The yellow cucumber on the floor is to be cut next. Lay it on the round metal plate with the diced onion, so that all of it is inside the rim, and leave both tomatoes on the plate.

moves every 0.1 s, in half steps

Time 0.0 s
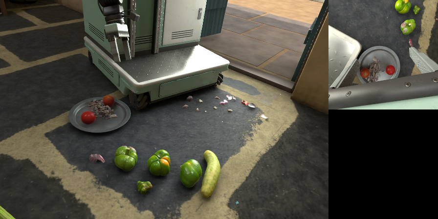C535 R465603473525590464476470408110e431473466

R500498500
R506502494500504500500
R515508486502510499495
R528516473505518497500
R541524460509526495496
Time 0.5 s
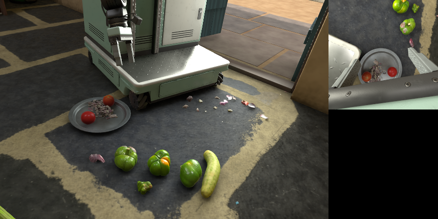C535 R469606469523591464467472410101e433475462

R551530453509534492500
R556534447509536492496
R560534445508538490500
R560532445508538490496
R560532445506538491500e546538453
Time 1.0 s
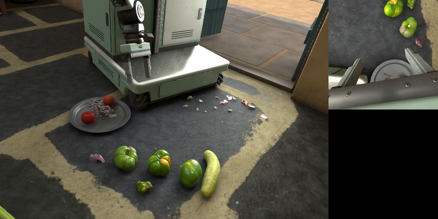C535 R484615455518592465437484424093e442485450

R562532443505538490497e546538456
R563532445505536490500
R564532444504536488496
R566532443504538488500
R564530444504538488496
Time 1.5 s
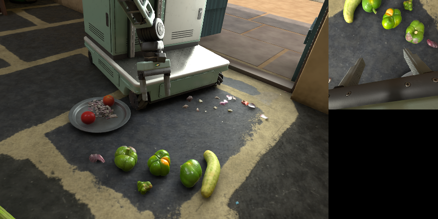C535 R501624440516592464414494449082e453496440

R564530444502538487500
R566530443500538488496
R566528443500538488500e539546479
R566526443499536487496
R565526446499536487500
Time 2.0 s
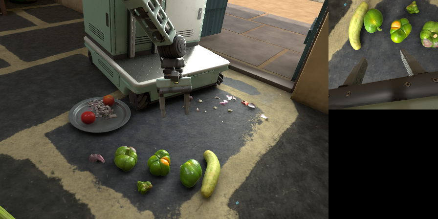C535 R517632426513591460402505480074e462508435

R565526446497538488497
R565526446497538488500
R565526446495536489496e543554490
R565524446495536489500e547554492
R565522446494538487497e546554495
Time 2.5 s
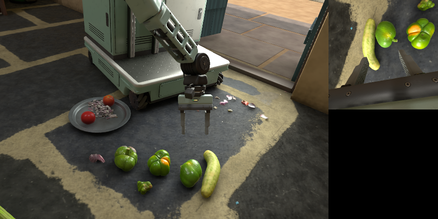C535 R535639412508588454402516513064e472522432

R562522448493538488500
R555520452494534490500
R547516462495526491500
R534510472494520494500
R518506484496512498500
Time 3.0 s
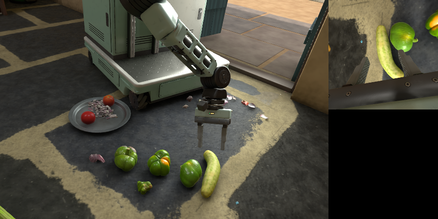C535 R547644402502586449410524536064e483534432

R507500493
hold
hold
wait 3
R500496500
hold
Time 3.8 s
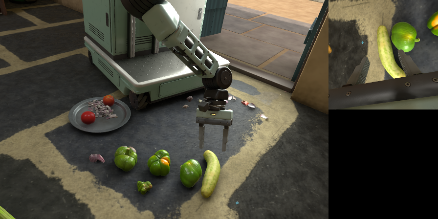C535 R547644401502586449410524536064e484535432

hold
R500500500500500500495
R503512501502498499500
R506528501503496498500
R511548498505494497500
R513562494508492498497
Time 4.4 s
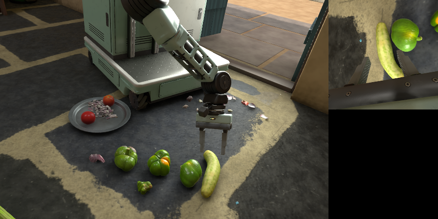C535 R548649401504587451410524535059e485538433

R513570490508492498500e536536509
R512572485505494497500e553528505
R509558485e559518501
R508542486502498499500e552510501
R504528488e534510502
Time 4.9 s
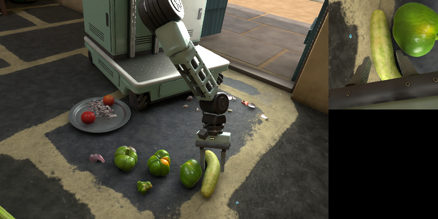C535 R551666398508589455408524532056e497544435

R503520489
R501512494
hold
hold
R500496500500500500495
hold
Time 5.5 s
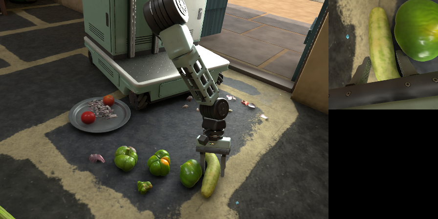C535 R551669396508589455408524532056e500546435

hold
hold
hold
R500498500498500501495
hold
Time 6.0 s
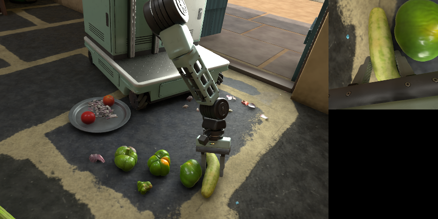C535 R551669396508589455408524532049e500546435

hold
R498498501500500500495
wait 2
R500498500500500500505
hold
R500496500
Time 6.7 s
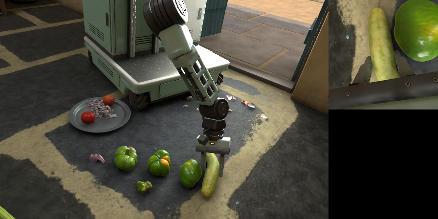C535 R551669396508589455408524532047e500546435

R500482500
R500462500
R502432499
R498412501
R487398506501502502500
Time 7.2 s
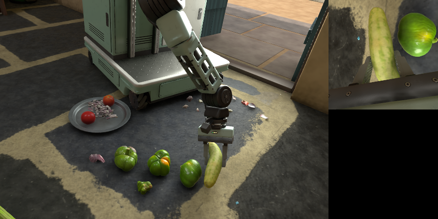C535 R551655397508589455408524532047e496537432

R472396515
R446414531500504504500
R421442546500506504500e433442499
R406472558501508506500
R400490559501508506500
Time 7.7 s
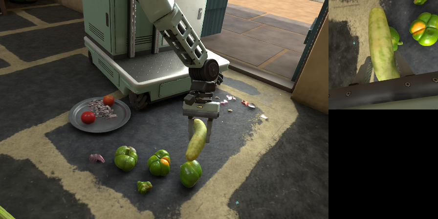C535 R533639407502590455409520536047e481520430

R398500560502508508500e405514528
R397500561502508508500e402518535
R397500561501508506500e413508534
R398500560501506506500e416506540
R398500560502506508500e405512551
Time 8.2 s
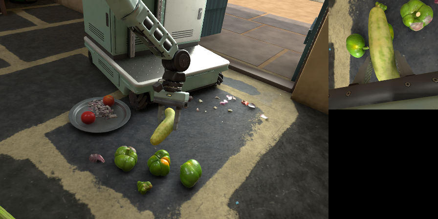C535 R507640422494590457411514542047e458522438

R399500562502508508500e412506552
R401500561501508506500
R400500559501508506500
R397502561502506508500
R398502563502506508500e420498572
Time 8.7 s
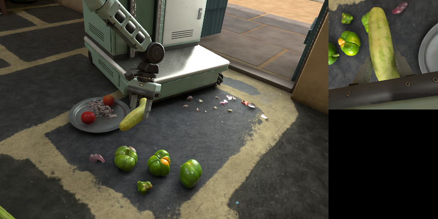C535 R481641438486590459413508548047e438522451

R403506567501508506500e421506581
R408512573503508505500e433508579
R415522576502506508500e451512565
R423528578502506508500e459516560
R433534579503506505500e469524557
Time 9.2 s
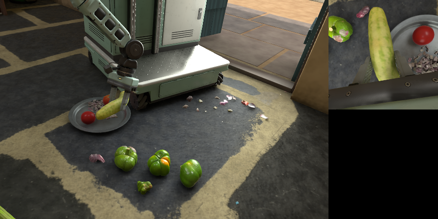C535 R458646457479590462415502553047e421524470

R443536575502506503500e471524556
R457528559502504503500
R471518541
R486508520501502502500
hold
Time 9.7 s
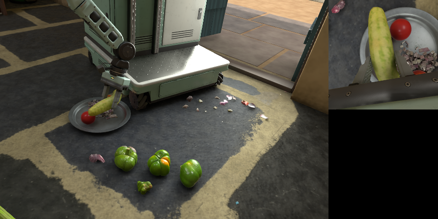C535 R450652468476590464417500556047e416529480

hold
hold
hold
R502510499
R503526501
R503542501
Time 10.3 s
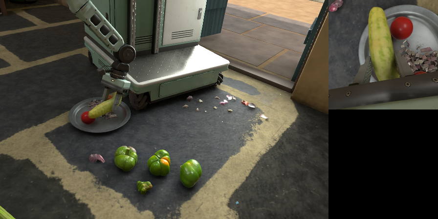C535 R450656468476590464417500556047e417531480

R503548501
R502542499
R500530500
R500520500
R501516502
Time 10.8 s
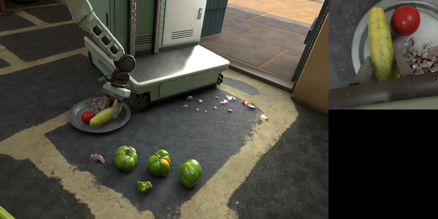C535 R451666468476590464417500556047e419540481

hold
hold
R500498500
hold
hold
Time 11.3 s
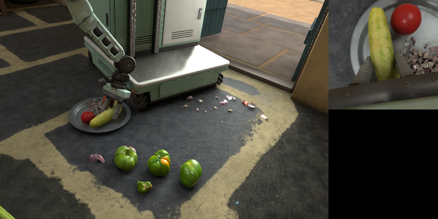C535 R451667468476590464417500556047e420541482

R500498500498500501513
hold
hold
hold
R501496502
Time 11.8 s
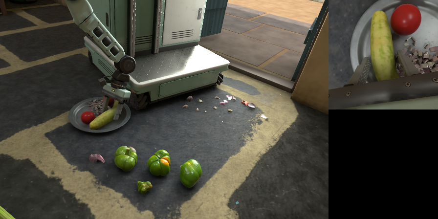C535 R451666468476590464417500556060e420541482

R502484503e498486492
R503468505
R504446507
R505430509500500500500
R505422509
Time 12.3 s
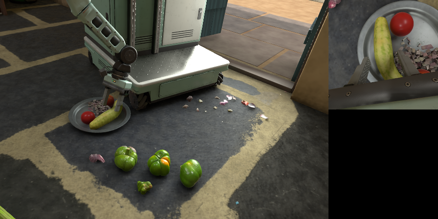C535 R452655469476590464417500556060e417534481

R504422507
R503438505e491450494
R501458502
R501480502
R500492500
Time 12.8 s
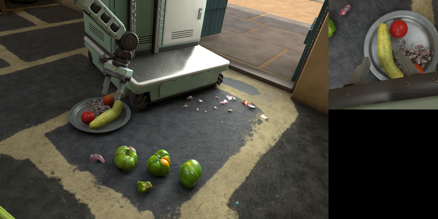C535 R452643470476590464417500556060e415523480

hold
hold
hold
hold
hold
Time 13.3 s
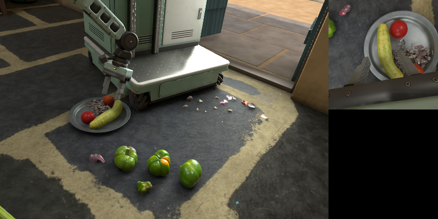C535 R452643470476590464417500556060e415523480

hold
hold
hold
hold
hold
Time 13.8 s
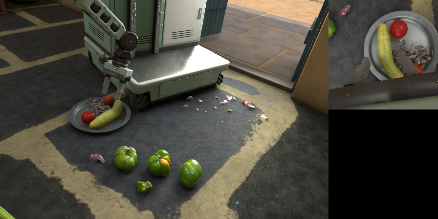C535 R452643470476590464417500556060e415523480

done
